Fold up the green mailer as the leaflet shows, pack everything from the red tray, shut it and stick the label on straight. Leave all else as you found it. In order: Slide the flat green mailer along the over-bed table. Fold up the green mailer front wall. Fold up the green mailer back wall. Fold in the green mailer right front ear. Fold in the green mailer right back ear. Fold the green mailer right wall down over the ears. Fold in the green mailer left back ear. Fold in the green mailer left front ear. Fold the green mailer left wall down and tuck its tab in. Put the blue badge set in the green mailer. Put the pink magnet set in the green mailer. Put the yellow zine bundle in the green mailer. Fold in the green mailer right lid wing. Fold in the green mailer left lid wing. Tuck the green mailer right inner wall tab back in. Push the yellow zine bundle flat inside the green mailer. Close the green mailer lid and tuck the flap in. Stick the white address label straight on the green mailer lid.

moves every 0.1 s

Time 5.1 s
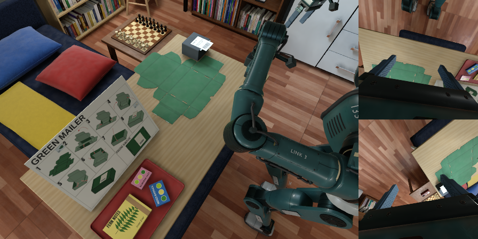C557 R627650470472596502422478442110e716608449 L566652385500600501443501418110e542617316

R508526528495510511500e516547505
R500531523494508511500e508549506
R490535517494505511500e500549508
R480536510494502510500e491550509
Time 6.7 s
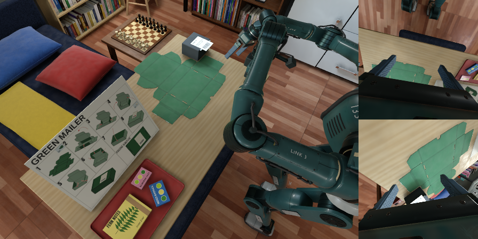C557 R564688461449586495439459432110e665658459 L566652385500600501443501418110e542617316

R469492485511496499500e468491495
R474492487510497500500e474491495
R480493490508497500500e480491496
R486494493506498500500
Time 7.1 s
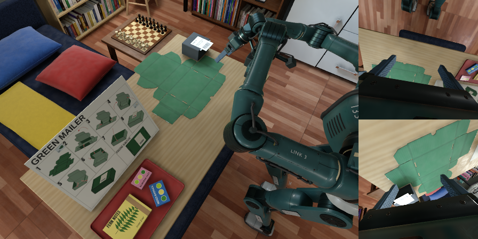C557 R552685455450586505443471423110e653654457 L566652385500600501443501418110e542617316

R491496495504499500500
R496499497502500500500
R499500500501500500500
hold
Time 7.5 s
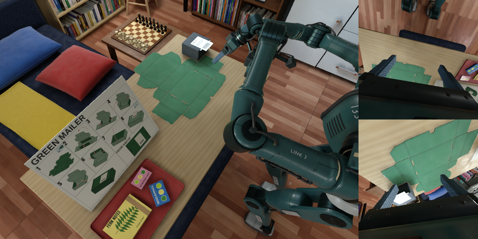C557 R550684454450586508443474422110e650653456 L566652385500600501443501418110e542617316

hold
hold
R494510504500500500460 L485510506500480500460e501492497
R488519508500500500460 L470519512500459500460e501493498
R486524510500500500460 L463522514500452500460
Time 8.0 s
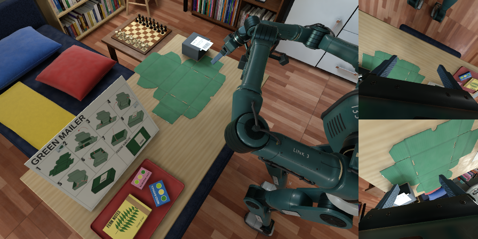C557 R548687455450586508443474422103e649655455 L562655386500600500461500408105e542615316

R486524510500500500460 L464523514500451500460
R486523509500500500460 L465523514500452501460
R486522509500500501460 L465523514500452501460
R486523510500500501460 L465524513500452500460
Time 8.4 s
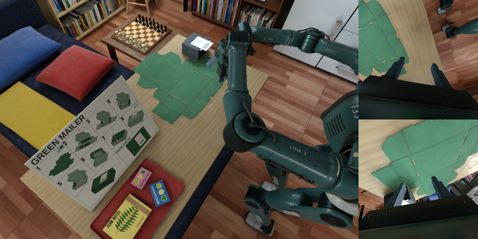C557 R541698460449586508444474422063e644658451 L544666393500600500542500409065e542619319

R487522510500500500460 L465524513501452500460
R492513505500500500460 L466526514504453496460
R498504501500500500460 L467526514509454492460
R500500500500500500464 L467527513512454489462
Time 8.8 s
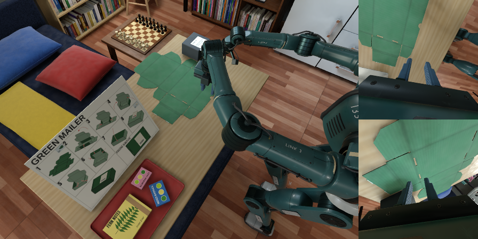C557 R538704463449586508444474421027e640659449 L529678399506600507591498459029e542626322

L468527512514456488500
L469529513515456488500
L468529513515455487500
L468529513515455487500
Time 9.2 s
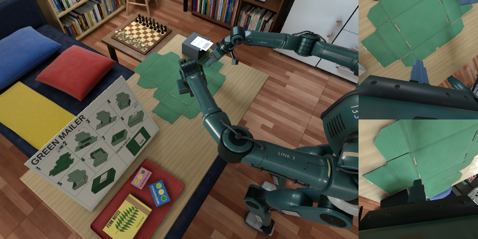C557 R538704462450586508444474422000e640659449 L515690404511594533595481523000e540637318

L468529513515456488500
L469529513515455488500
L471527512514458489500
L481516508510474493500
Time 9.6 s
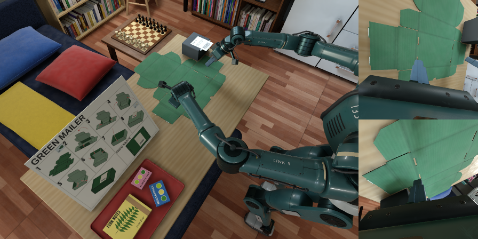C557 R538704463450586508444474422000e640659449 L501703409497583555558457569000e540647315

hold
hold
hold
R500500500 L500500500
hold
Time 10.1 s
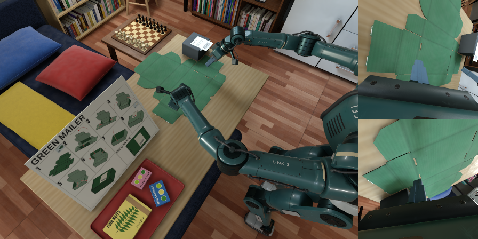C557 R538704463450586508444474422000e640659449 L500704410494581558552453571000e540649314

R500512504 L500512504500499500500
R499533511 L500533512
R499541511 L499540514
R499530506 L500530508
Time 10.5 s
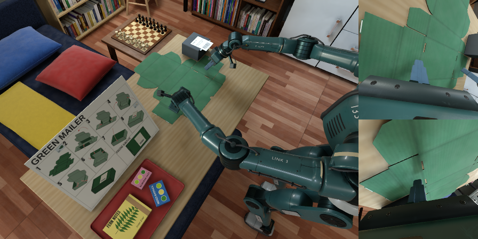C557 R538715466450586507444474422000e638662446 L500715414494581558551453572000e544654322

R500514501 L500514501
R500506500 L501511499
R504506498 L505510496
R512506492 L513510491
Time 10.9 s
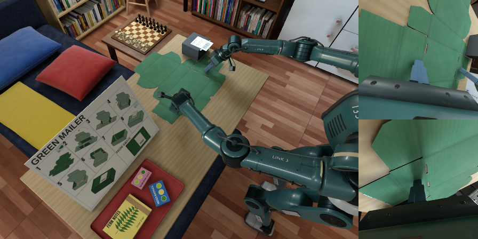C557 R538718466449585508444474421000e639664446 L499716414493580559551452571000e545655322

R523506485 L525510483
R532506478499499498500 L535511475497501498500
R539506474498499497500 L542511470497502497500
R545507470498499496500 L548511466496502496500
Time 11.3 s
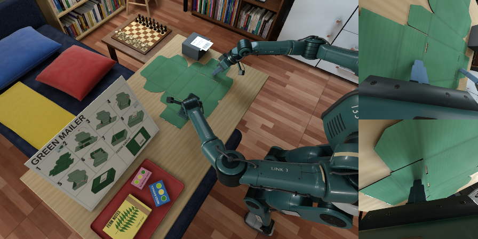C557 R550717458448585507445473421000e653666452 L511716406494581559552452571000e539653305

R549507467498499496500e542508509 L552511463
R552508464498499496500e542506507 L555511460496501496500
R553508464498499496500 L557511460496502496500
R551507464497499496500 L555511462496502496500
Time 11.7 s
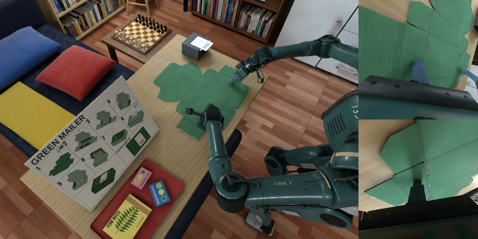C557 R568717445450587506445474421000e671667456 L530716393496582558551452571000e537649288

R547507467497499496500 L551511464496501495500
R543508470497499496500 L546511467496502495500
R537508474498499496500 L540510472496502496500e503502483
R529508479497499496500 L532510478496502496500e502500490
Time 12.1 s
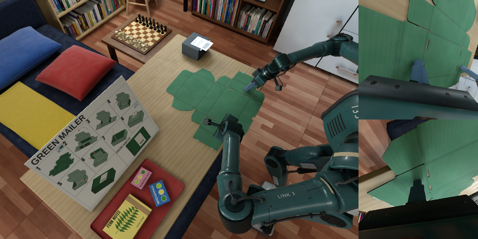C557 R586717433452588504445474421000e683666457 L548716380499583556551452571000e539650277

R520508485497499496500 L523510484496501496500
R511507491
L507510495
hold
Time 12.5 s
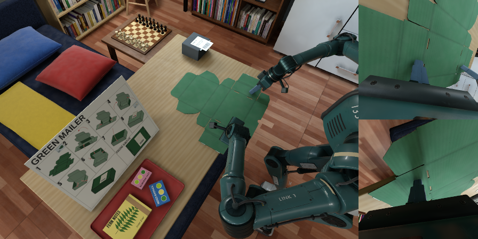C557 R592717428454589502446474420000e686665457 L555716376501584555551452572000e539650275

hold
R494497512498499497500 L489500498
R484489528498498497500 L471492500497500497500
R477490543499498498500 L452492501497499498500
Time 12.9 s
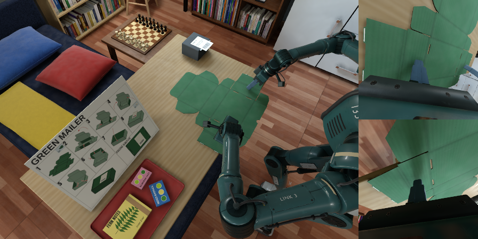C557 R588715436456590500446474420000e684664458 L546714376504585553549453573000e539648275

R475494546498498498500 L448495502498500498500
R475497548499498498500 L446497501499500498500
R477500545499498499500 L450500501
R486508527 L470508501
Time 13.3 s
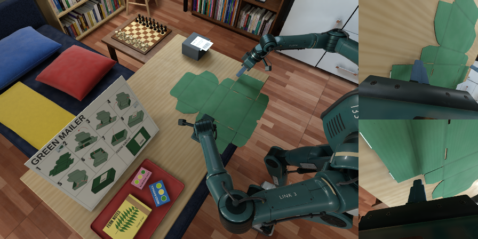C557 R578715456459591497448473419000e676662459 L524714376505586552548452574000e538646277

R496514509 L491514500499500500500
R506512498 L503511498
R511504494501501500500 L508504496
R515501492501502500500 L512504493499502500500
